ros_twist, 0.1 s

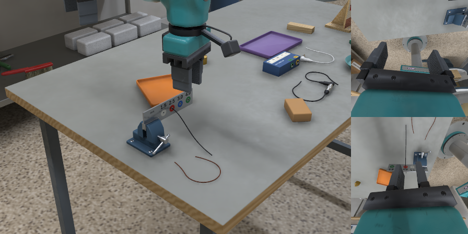R 727 -27 962, 0 0 -100, -87 -49 0, 30. L 604 227 1051, 0 0 -100, 0 -100 0, 94. Camera 331 -703 1352, 41 75 -52, 87 -48 -1

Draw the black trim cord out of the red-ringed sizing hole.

right_twist: {linear: {x: 0.011, y: 0.056, z: -0.115}, angular: {x: -0.03, y: 0.05, z: -0.56}}
right_gripper: {position: 0.030}
left_twist: {linear: {x: 0.000, y: 0.001, z: 0.000}, angular: {x: 0.00, y: 0.00, z: 0.00}}
left_gripper: {position: 0.094}
